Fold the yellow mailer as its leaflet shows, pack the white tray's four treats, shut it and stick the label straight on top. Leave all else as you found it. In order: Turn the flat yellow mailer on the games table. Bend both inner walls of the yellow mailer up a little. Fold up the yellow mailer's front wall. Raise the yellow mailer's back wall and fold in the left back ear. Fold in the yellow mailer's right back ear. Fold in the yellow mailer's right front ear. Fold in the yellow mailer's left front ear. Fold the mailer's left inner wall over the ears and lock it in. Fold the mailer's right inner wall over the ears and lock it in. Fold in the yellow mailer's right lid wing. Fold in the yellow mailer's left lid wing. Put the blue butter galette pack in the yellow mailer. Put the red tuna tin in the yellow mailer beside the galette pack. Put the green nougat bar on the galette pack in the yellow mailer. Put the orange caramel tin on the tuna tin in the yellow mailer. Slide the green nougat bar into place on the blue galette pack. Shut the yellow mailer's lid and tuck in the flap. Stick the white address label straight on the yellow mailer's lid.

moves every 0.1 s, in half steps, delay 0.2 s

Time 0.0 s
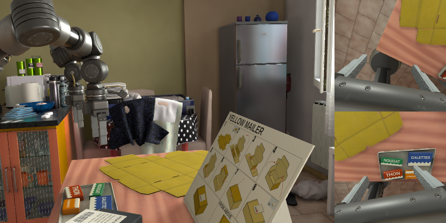C509 R443561513500600500539500408110e421474459 L404564600500600500539500408110e366453633

hold
R500494500 L500494500
R500480500e500482500 L500480500e500482500
R500462500e500464500 L500462500e500464500
R498452501e500452500 L498452501e500452500
R498452501e500452500 L498452501e500452500
R498458501e501456502 L498458501e503458501
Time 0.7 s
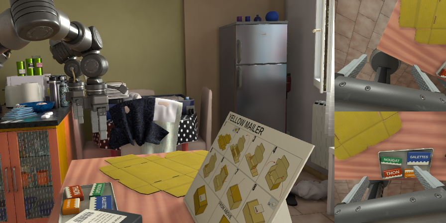C509 R443555513500600500539500408110e420468459 L404557600500600500539500408110e366446633

R500474500e503470501 L500474500e504472500
hold
hold
hold
hold
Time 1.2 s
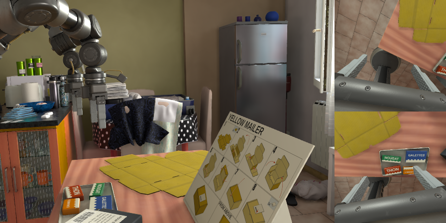C509 R443549513500600500539500408110e421462459 L404552600500600500539500408110e367440633

hold
hold
L500500500500498500500
L500500500500494500500
L498500501500490500500
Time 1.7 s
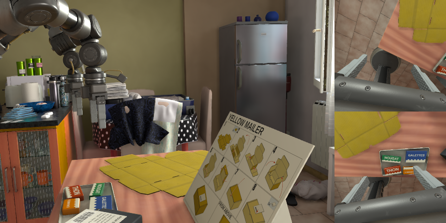C509 R443549513500600500539500408110e421461459 L404552600500600500540500408110e366440633

L498500501500486500500
L498500501500482500500
L499500503500478500500
L498500504500474500500
L497502502500470500500e498500504
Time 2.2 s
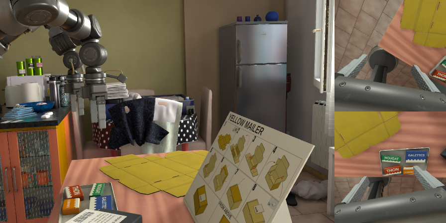C509 R443549513500600500539500408110e421461459 L404552600500600500552500414110e367441634

L497502502499464498500
L495500503499460498500
L495500503498456501500e499500510
L495502503498454501500
L496502505500450500500
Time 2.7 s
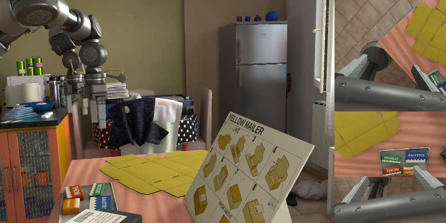C509 R443549513500600500539500408110e421462459 L403552601500600499579499439110e366441636

L496502505500446500500
L494502506500442500500e500504512
L494502506498440501500e499502510
L494502506498436501500e498502513
L494502506498434501500e499506514
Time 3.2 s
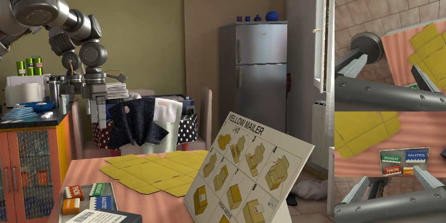C509 R443549513500600500539500408110e421462459 L402553602500600499599500485110e367443639

L494502506500432500500e500506516
L494502506500428500500e500506516
L494502506500426500500e500506516
L492502507498424501500e499506517
L492502507497422499500e497506518
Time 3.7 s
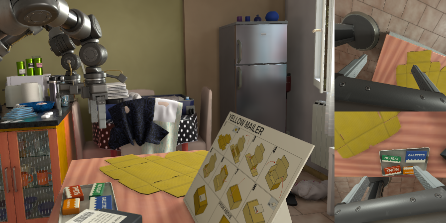C509 R443549513500600500539500408110e421462459 L400553604501600498588500547110e367444643

L494502509498422501500e499508517
L494502509498420501500e500508519
L494502509498418501500e500508519
L492502507498418501500e499508517
L494502509498416501500e499510517
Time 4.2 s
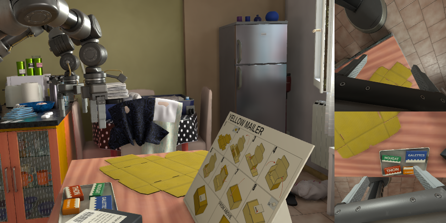C509 R443549513500600500539500408110e421461459 L398554606502600497536502593110e366446647

L494502509498416501500e499508517
L494502509498416501500e499508517
L495502510498416501500e497508518
L495502510497418499500e497510518
L494502509497418499500e497508518
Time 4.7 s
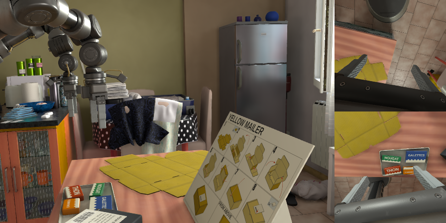C509 R443549513500600500539500408110e421462459 L397554608503600497463504593110e366449652

L494500509497418502500e499508517
L494500509497418502500e499510517
L495502510497420502500e499510517
L495502510497422499500e498510515
L496500509497424499500e496508516
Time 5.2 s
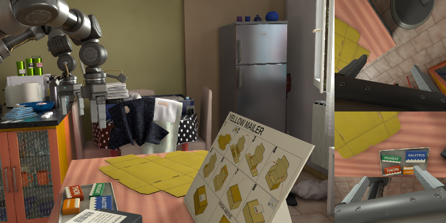C509 R443549513500600500539500408110e421461459 L396555610504600497414505551110e365451657

L494502509496426500500e497508514
L494502509496426500500e497508514
L496500509497428502500
L496500509497434502500
L496500509496436500500
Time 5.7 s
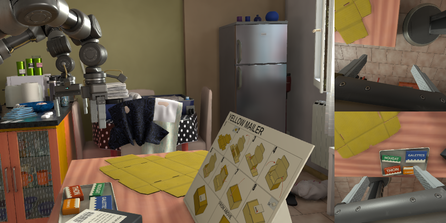C509 R443549513500600500539500408110e421462459 L394555613506600497401505487110e364453661

L495502508497438499500
L495502508497442499500
L495500508497444499500
L497500507496448500500
L497500507496452500500
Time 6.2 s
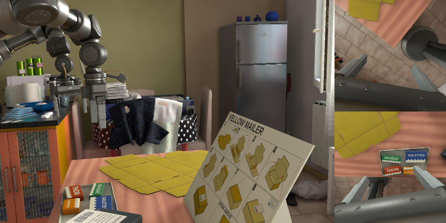C509 R443549513500600500539500408110e421462459 L393555615507600498425504434110e364455664

L497500507496454500500
L497500507498458501500
L497500507498462501500
L498500504497468499500
L498500504497470499500
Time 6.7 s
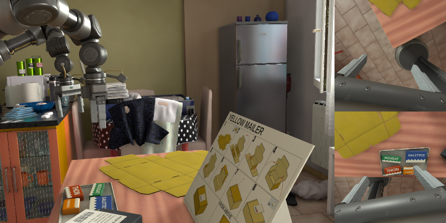C509 R443549513500600500539500408110e421462459 L393555616507600498452502412110e363457666

L498502504498474501500
L498500504500480500500
L499500503499484498500
L501500502499488498500
L500500500498492501500
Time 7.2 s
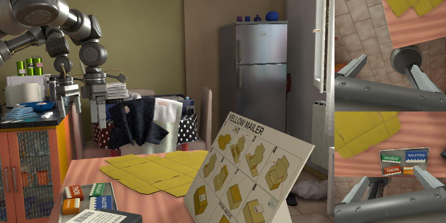C509 R443549513500600500539500408110e421462459 L392556617509600498473500404110e363458668

hold
hold
L498500501
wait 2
B502500496
B508500483
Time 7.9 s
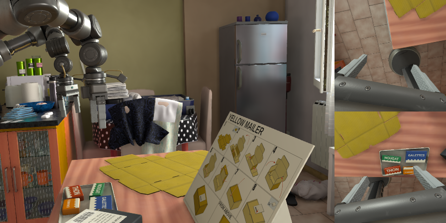C509 R443549513500600500539500408110e421462459 L392556617508600498476500403110e362458668

B517499465
R503502498 L505502497 B526499447
R506504494 L509502495 B531498437
R506504494 L509502495 B534498433
B533498434
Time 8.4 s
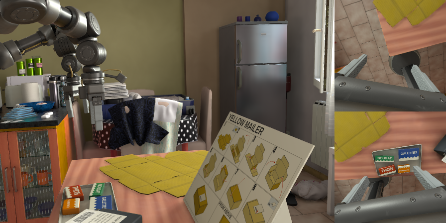C509 R445548497500600500526500404110e416461446 L409556608508600496463500407110e386458662

B529498443
B522499455
L495498503 B513499473
R498498504
R497496507 L494498506
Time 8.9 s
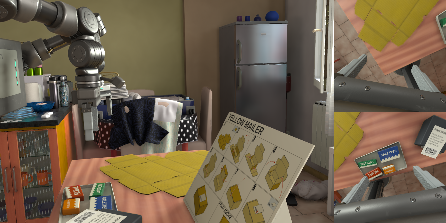C509 R446549475500600500508500400110e407462431 L431556590507600495446500416110e418458648

R497496507
hold
hold
hold
hold
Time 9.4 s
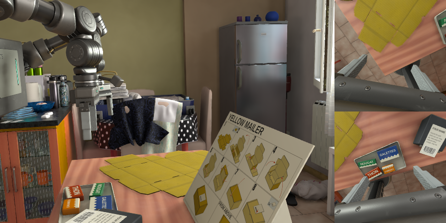C509 R445549475500600500508500400110e407462431 L430556590507600495446500416110e418458648

hold
hold
hold
R519510512501496497460 L499526498501496502460
R542522526500490496460 L499556498504492502460
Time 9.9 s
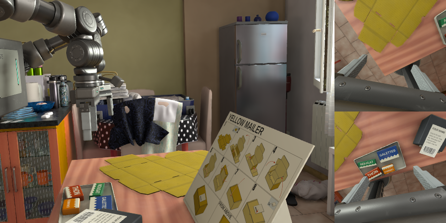C509 R445549475500600500508500400110e407462431 L430556590507600495446500416110e418458648

R568534543499484491460 L499594498505488504460
R585542556500480488460 L499616498505486504460e537586464
R593550561501478486460 L497632499506484506460e535600462
R592554559501478486460 L496630498506484506460e528602462
R588562556503476486460 L496630498506484506460e521622473
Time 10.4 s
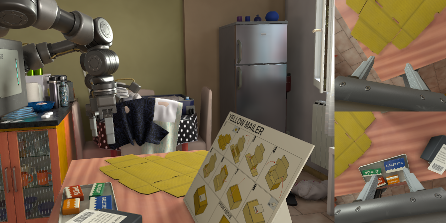C509 R465559488509600501524499403042e419466443 L430583590503600501457502410054e426476641

R583568552503476486466 L497618499505484504460e511622484
R578580548503476486500 L497578502504490502467
R570588546503478486500e536560548 L498530501
R558598537505478485500e530570538
R546606530505476485500e520592518 L499498498
